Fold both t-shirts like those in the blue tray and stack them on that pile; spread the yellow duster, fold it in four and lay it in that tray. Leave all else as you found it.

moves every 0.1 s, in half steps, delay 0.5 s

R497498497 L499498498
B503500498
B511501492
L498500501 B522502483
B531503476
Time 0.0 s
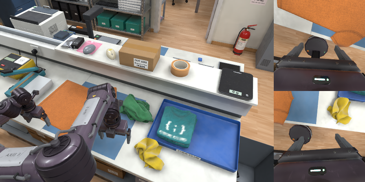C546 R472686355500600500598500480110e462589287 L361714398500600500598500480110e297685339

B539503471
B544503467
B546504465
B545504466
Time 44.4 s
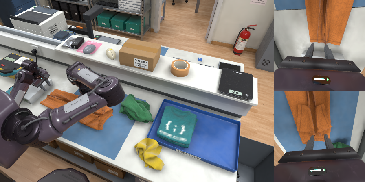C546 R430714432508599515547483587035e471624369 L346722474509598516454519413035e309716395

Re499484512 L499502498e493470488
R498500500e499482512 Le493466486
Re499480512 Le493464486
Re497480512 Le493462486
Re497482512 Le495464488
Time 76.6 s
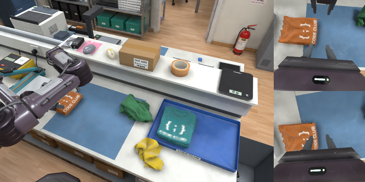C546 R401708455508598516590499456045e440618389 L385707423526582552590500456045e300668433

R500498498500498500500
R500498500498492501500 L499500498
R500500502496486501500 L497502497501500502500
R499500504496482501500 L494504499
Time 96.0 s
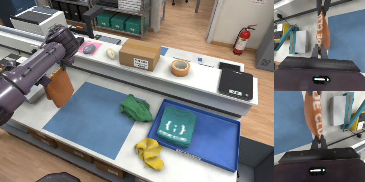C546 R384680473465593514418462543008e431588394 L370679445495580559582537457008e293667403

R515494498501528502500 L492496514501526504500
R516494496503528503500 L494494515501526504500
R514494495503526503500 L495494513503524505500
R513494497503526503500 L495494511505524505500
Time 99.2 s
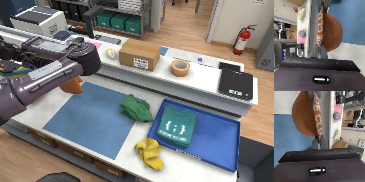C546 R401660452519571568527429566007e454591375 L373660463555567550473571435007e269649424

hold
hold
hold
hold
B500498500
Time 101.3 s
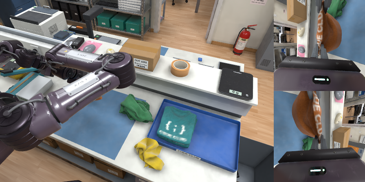C546 R432660435521571568528429565007e484591359 L404659447556567549471571435007e300649408

B495434499
B495433499
B495434499
B495435499
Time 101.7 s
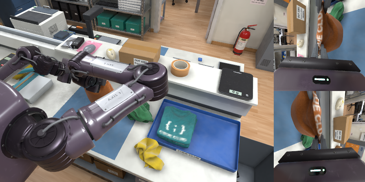C546 R459660421521571568529429565007e507591346 L432659433556567548471571435007e324649396

B496436499
B496437499
B496439499
B495442499
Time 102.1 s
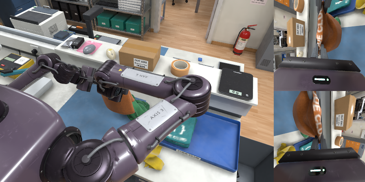C546 R485659407521571568529429565007e533591332 L458659418556567548471571436007e349649383

B496445499
B496449499
B496452499
B497456499
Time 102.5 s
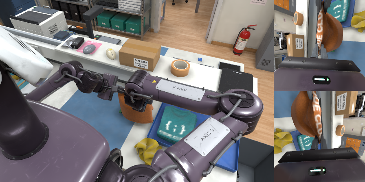C546 R511660394521571568529429565007e558591318 L483659405556567548471571436007e375649369

B498461499
B498466499
B497470500
B498475500
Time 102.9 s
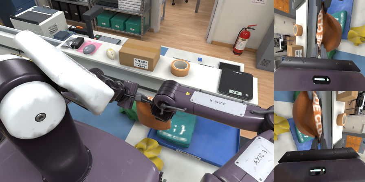C546 R532660382521571568529429564007e580591306 L505659393556567548470571436007e397649358

B499481500
B499486500
B499492500
hold
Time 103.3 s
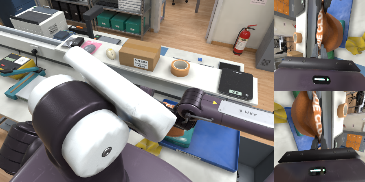C546 R547660374521571567530429564007e596591298 L520659386556567548470571436007e413649350

hold
hold
hold
hold
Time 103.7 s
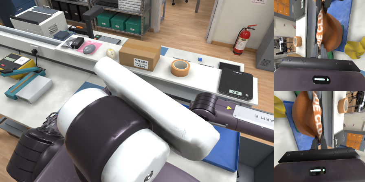C546 R554660370521571568530429564007e603591293 L526659382556567548470571436007e421649345

hold
hold
hold
hold
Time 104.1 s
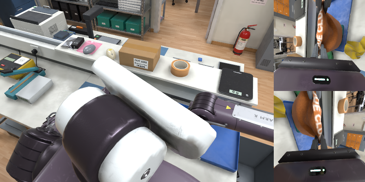C546 R554660370522571567529429564007e604591293 L526659382557567548470571436007e421649345

hold
hold
hold
hold
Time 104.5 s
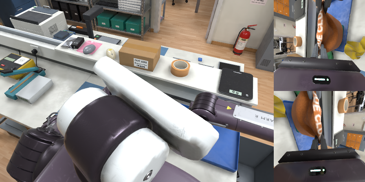C546 R554660370522571567530429564007e604591293 L527659382557567548470571436007e421649345

hold
hold
hold
hold
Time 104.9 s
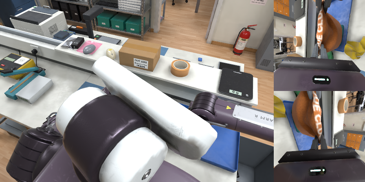C546 R554660370522571567530429564007e604591293 L526659382557567548470571436007e421649345

R500498498 L500498498
R504498507 L504498507
R510500519 L510498519502498500500
R515500529502498500500 L515500529
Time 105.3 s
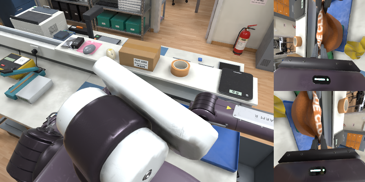C546 R554660370522571567530429564007e604591293 L526659382557567548470571436007e421649345

R518500534501496502500 L518502534500498502500
R519500538 L519502538500498502500
R521502540 L521502538502498500500
R520502542502498500500 L520502542502498500500
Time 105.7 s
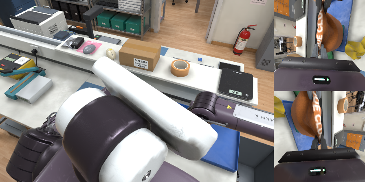C546 R554660371522571567530429564007e604591293 L527659383556567548471571436007e421649345

R522502545502496500500e499500504 L522502545501498502500
R523502547 L523502545502498500500
R523502547501498502500 L521504547502498500500
R522504545 L521504547502498500500
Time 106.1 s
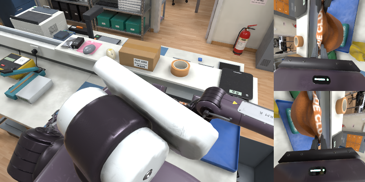C546 R559660380520571568529430565007e605592291 L532660392555568549471570435007e426648347

R520504542 L522504543
R519504540 L519504540500498500500
R519506540 L517506537
R517510539 L517510539
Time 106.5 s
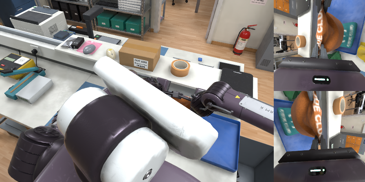C546 R564661391518570569528429565007e605593292 L537661402553568550471571435007e430646350

R518514542e479508526 L518512542
R518516542e475504525 L518516542
R521516540e477512525 L518518542
R517516537e477518525 L517516537
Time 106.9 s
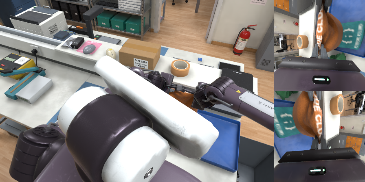C546 R569663401517570569528430565007e603594295 L541663412552568551472571435007e435644353

R514518533e477516525 L514516533
R512514526 L510512527
R508508517 L506510516
R502504507 L502504507
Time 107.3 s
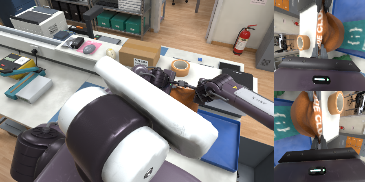C546 R573667411517570569528430565007e599596299 L546666422552568551472570435007e440642355

R500500500502500500500
R499498496
hold
hold
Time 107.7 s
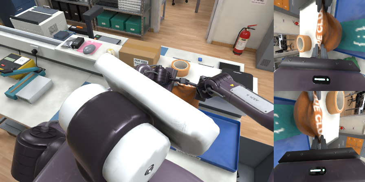C546 R576670419517570569528430565007e595598303 L549670430552568551472571435007e445639357

hold
hold
R501496496
hold
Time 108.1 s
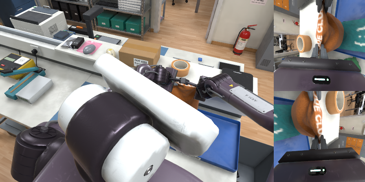C546 R576671419517570569528429565007e594599304 L549671431552568551472571435007e445638357

hold
hold
hold
hold
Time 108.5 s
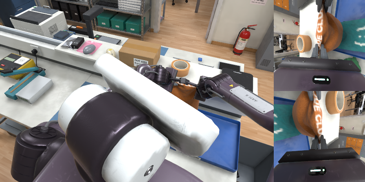C546 R576671419517570569528429565007e594599304 L549671431552568551472571435007e445638357

hold
hold
hold
hold
